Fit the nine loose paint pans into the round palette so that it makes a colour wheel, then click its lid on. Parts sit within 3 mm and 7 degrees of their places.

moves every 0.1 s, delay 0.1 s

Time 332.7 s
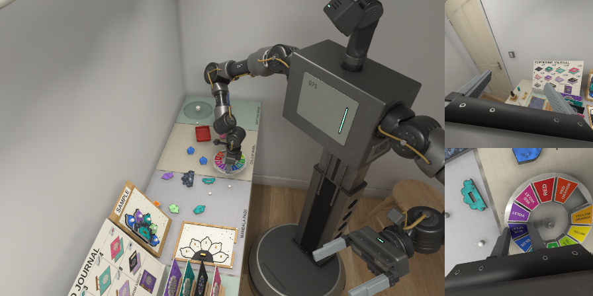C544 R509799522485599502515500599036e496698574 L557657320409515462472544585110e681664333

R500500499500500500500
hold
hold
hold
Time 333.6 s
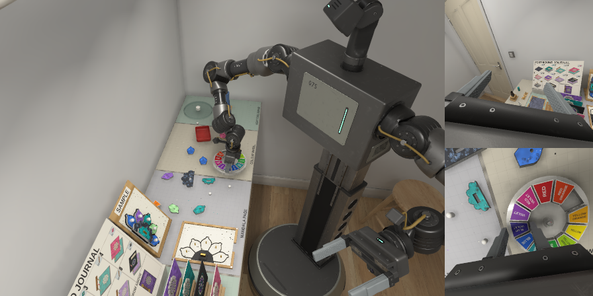C544 R506793520484599501516501599046e492695572 L557657320409515462472544585110e681664333

R453475469494508507500
R446485465493509508500
R444493465492510508500
R445497464493511506500
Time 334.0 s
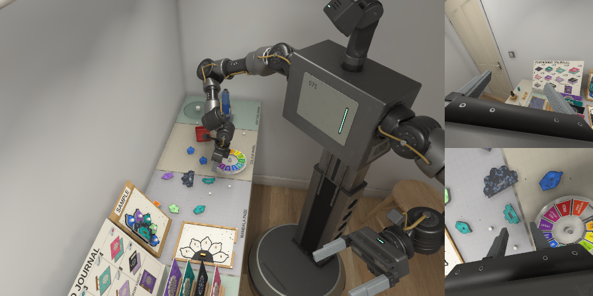C544 R490784509476597496525510596046e488693568 L557657320409515462472544585110e681664333

R444499463493511504500
R444499463493511502500
R444498464494511500500e486502471
R445496464495511497500e484501465
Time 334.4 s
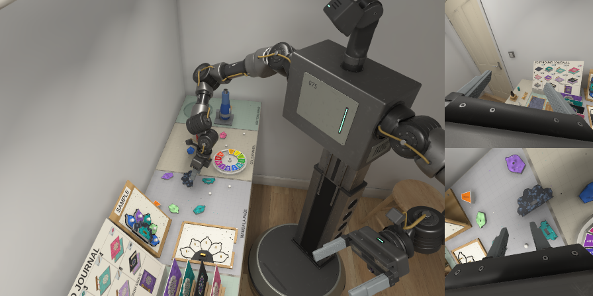C544 R465783492470595490540522589046e483695556 L557657320409515462472544585110e681664333

R445495464495510494500e483499460
R444494464495510490500
R444492464495509488500
R449494467496508489500
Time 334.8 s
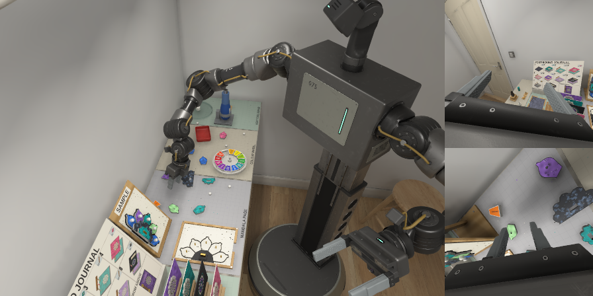C544 R443781477479597488555522581046e476694537 L557657320409515462472544585110e681664333

R458501473497506492500
R472507482498504496500
R486508492
R496506500
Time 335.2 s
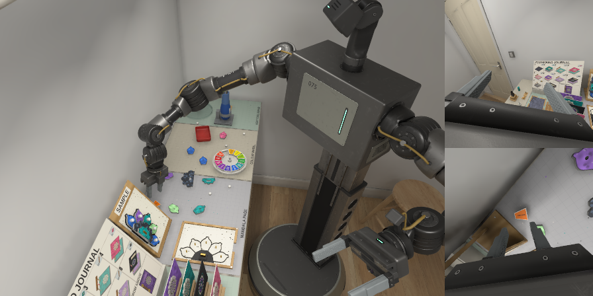C544 R428782466488598485563519575046e474692519 L557658320409515462472544585110e681664333

hold
hold
R500501501
hold
